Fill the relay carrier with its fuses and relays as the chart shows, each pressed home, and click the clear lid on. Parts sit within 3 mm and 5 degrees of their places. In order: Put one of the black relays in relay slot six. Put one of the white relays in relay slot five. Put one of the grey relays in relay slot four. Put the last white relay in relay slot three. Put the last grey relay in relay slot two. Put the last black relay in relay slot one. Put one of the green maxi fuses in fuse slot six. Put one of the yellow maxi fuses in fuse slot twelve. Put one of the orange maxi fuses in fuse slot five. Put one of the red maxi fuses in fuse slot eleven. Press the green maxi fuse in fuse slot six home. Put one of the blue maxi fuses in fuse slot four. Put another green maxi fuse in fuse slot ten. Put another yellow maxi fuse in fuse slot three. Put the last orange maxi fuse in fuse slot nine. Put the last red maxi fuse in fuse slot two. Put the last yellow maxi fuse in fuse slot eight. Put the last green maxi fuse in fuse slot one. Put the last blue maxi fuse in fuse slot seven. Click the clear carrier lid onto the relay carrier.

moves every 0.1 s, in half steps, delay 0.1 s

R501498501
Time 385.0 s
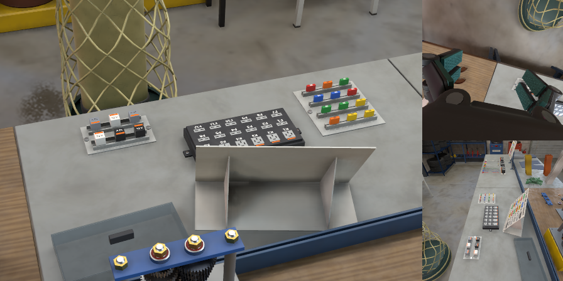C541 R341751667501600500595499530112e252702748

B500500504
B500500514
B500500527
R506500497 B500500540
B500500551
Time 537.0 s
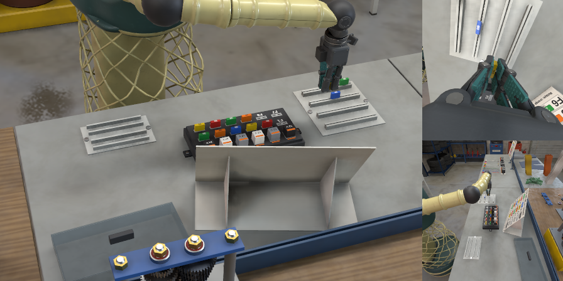C541 R586801658501600499530499405008e465725637

R372502466e378498458
R372508466e375504463
R381516469
R395522472
R421530480
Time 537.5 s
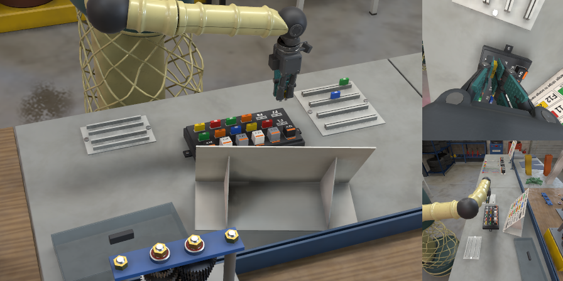C541 R556803649501600500530499405008e439725628

R454540489
R480542494
R493536498
R499522501
hold
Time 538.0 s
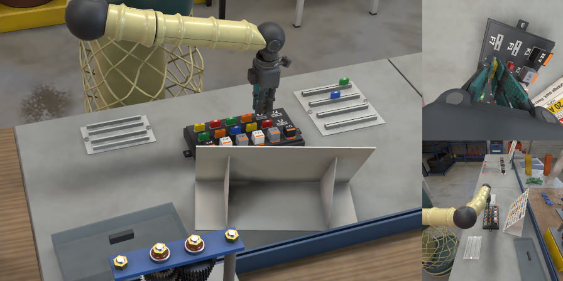C541 R544812646500600500530500405008e429728626

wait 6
R501500501
hold
R501500501
hold
hold
R497504500
R497508500
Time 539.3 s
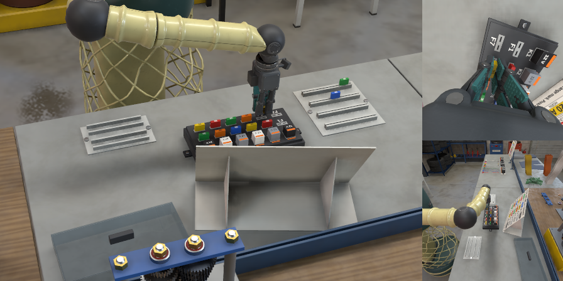C541 R544813646500600500530500405008e429729626

R497510500
R500512500
R500516500
R500522500
R500526500e500522497
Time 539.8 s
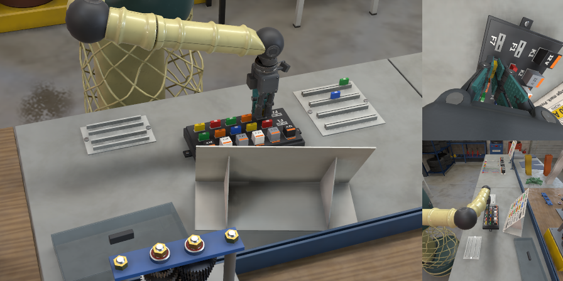C541 R544816646500600500530500405008e429730626

R500526500
R500526500
hold
R500508500
R500498500
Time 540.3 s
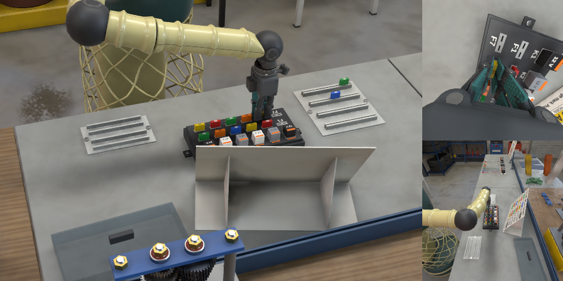C541 R544818646500600500530500405008e429732625

R500496500
hold
hold
R501496501500500500516
hold
hold
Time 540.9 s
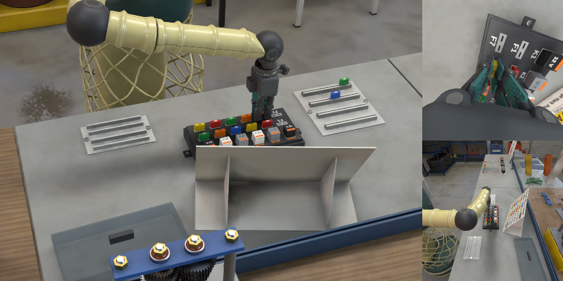C541 R544818646500600500530500405009e429732625

hold
R500492500
R500478500
R505466506
R518460513
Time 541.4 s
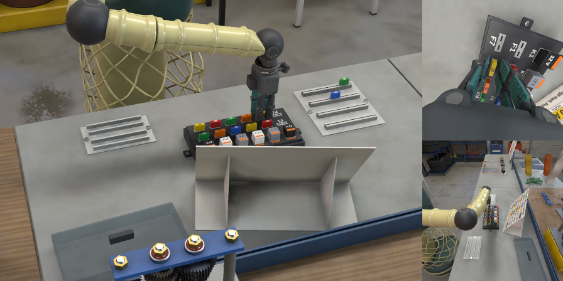C541 R544815646500600500530500405024e429730626

R543462528
R573470549
R596480564e601492520
R605488571e612500526
R608494574e615504532
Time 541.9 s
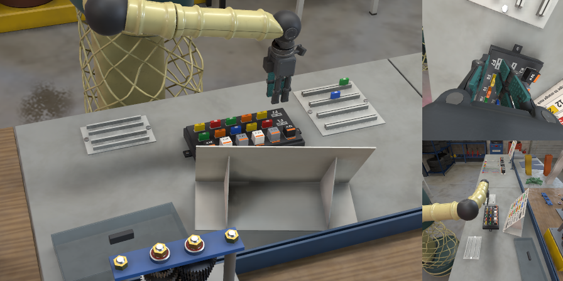C541 R561806658500600500530500405024e450726631

R611498574e619506539
R611504574e616508545
R609508576e613512550
R608512574e610514556
R607518573e606522560
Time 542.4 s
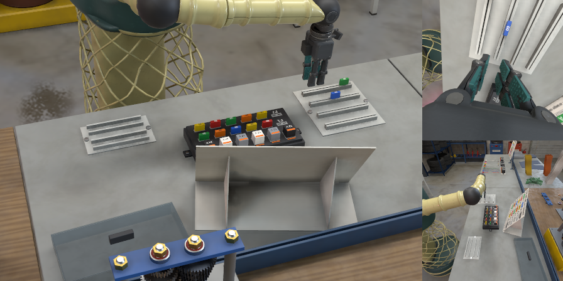C541 R587807677499600500530500405024e475728641

R601526567
R590536561
R566546545
R537556525
R514550509
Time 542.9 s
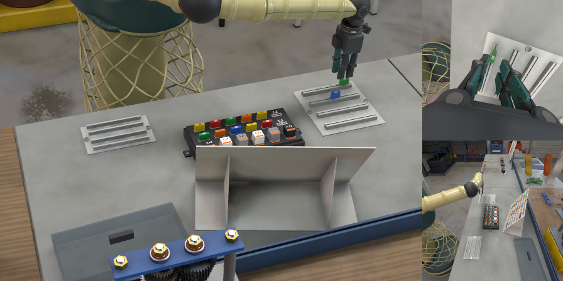C541 R612815694499600500530500405024e500735658

R503536500
R500522500
hold
hold
hold
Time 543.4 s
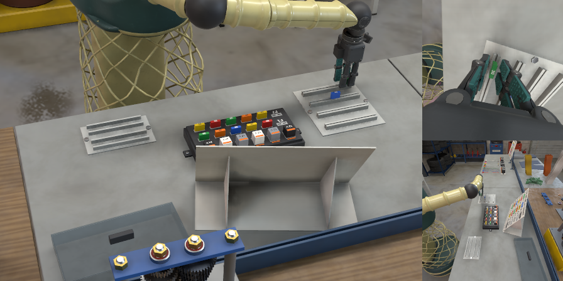C541 R614824696500600500530500405024e503740660

hold
hold
R500500500500500500476
hold
hold
hold
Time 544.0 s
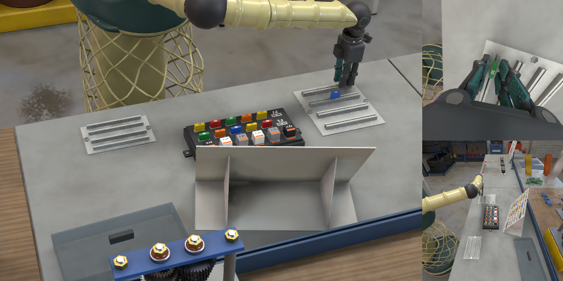C541 R614824695500600500530500405008e503740660

hold
hold
R500492500
R500478497
R499458496
R496438496
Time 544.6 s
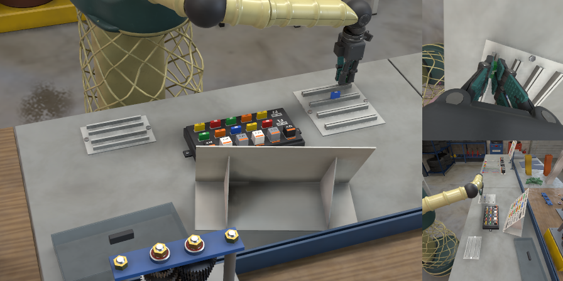C541 R614819695500600500530500405008e502737659

R481432482
R456436456
R430448431
R415462418
R410474412
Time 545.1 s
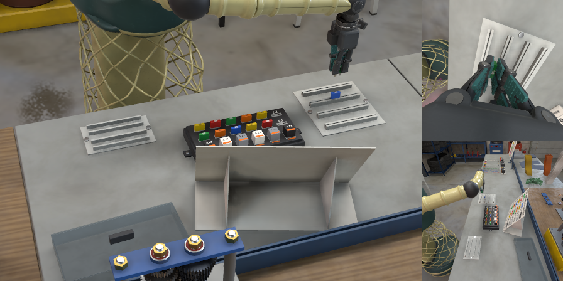C541 R601804682501600500530499405008e487727649

R407484409
R405492408e398498447
R405498408
R405504408
R408508411
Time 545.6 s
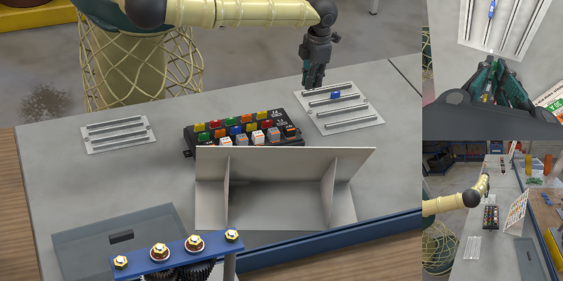C541 R579801659501600500530500405008e465726636

R415514418
R427522431
R447530449
R470540471
R486540488e489526494
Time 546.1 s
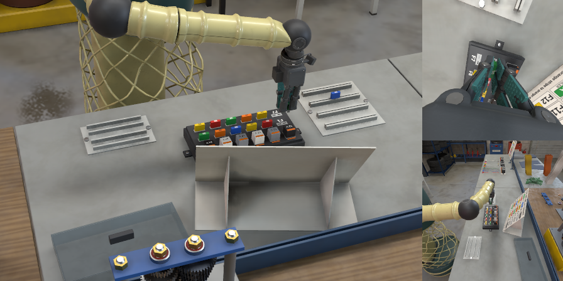C541 R560807641500600501530500405008e443728629

R497532497
R500518500
hold
R501500501
hold
hold
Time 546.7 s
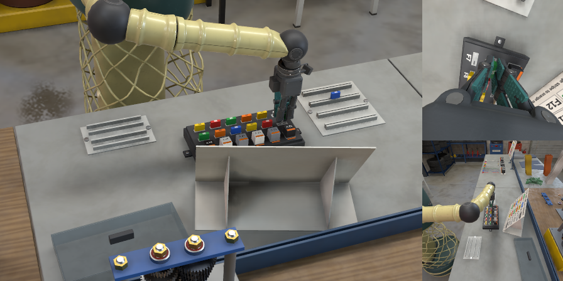C541 R559813639500600500530500405008e442732628

hold
R499502501
R497506500
R499510499
R500512500
R500516500
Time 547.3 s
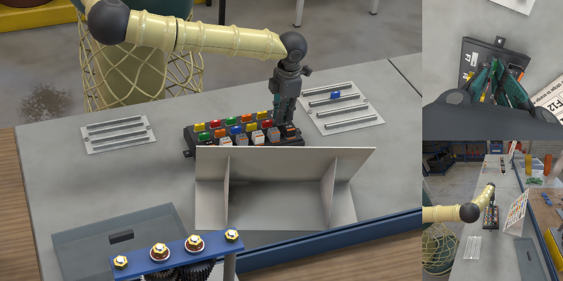C541 R559815639500600500530500405008e442732628

R500522500
R500526500
R500528500
hold
hold
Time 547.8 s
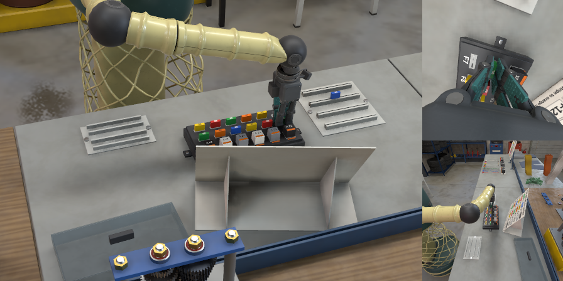C541 R559818639500600500530500405008e443734628

R500508500
R500498500
R500496500
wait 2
R500496500500500500516
hold
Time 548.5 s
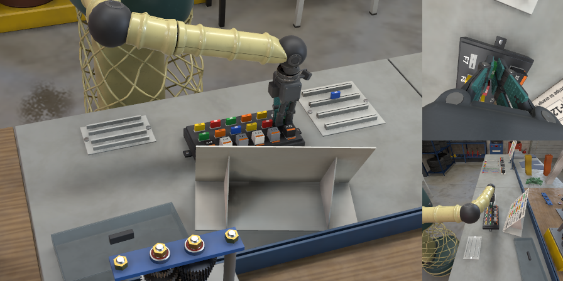C541 R559818639500600500530500405008e443734628

hold
hold
R501492501
R501478501
R505464506
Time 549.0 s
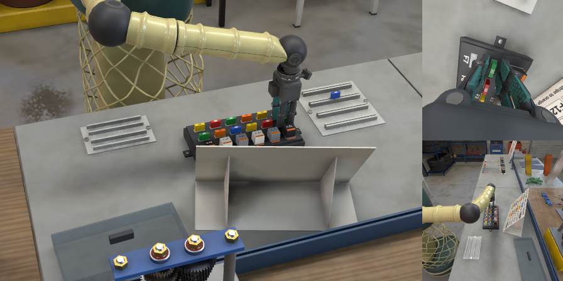C541 R559816639500600500530500405024e442732628

R516456515
R541460533
R570470558
R592482575e594500527
R602492583
